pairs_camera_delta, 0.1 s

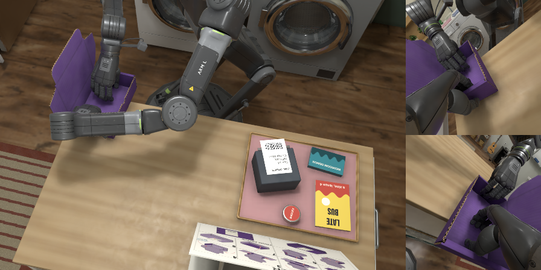R -303 -149 1373, -5 47 88, -30 83 -47, 37, tips 15 24 124, 21 76 126, 4 75 125, -12 75 122, -28 77 109. L -338 -17 1283, -5 48 88, -20 85 -48, 5, tips 15 -39 123, 21 -58 126, 4 -59 126, -12 -62 121, -27 -61 110. Base. Camera 1988, 5 -48 -87

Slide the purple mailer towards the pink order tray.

R: position x=+3 y=-5 z=+4 rotation rx=+0.1 ry=+0.0 rz=-0.1 grip=+5 thumb thumb_x=+0 thumb_y=-6 thumb_z=+0 index index_x=+0 index_y=-1 index_z=+0 middle middle_x=+0 middle_y=+0 middle_z=+1 ring ring_x=+0 ring_y=+0 ring_z=+0 | L: position x=+0 y=+3 z=-1 rotation rx=-0.1 ry=-0.1 rz=-0.3 grip=-5 thumb thumb_x=+2 thumb_y=-16 thumb_z=-7 index index_x=-1 index_y=+14 index_z=-5 middle middle_x=+1 middle_y=+9 middle_z=-4 ring ring_x=+0 ring_y=+1 ring_z=+0 little little_x=+0 little_y=+2 little_z=-1 | base forward=+0 left=+0 turn_left=+0.0
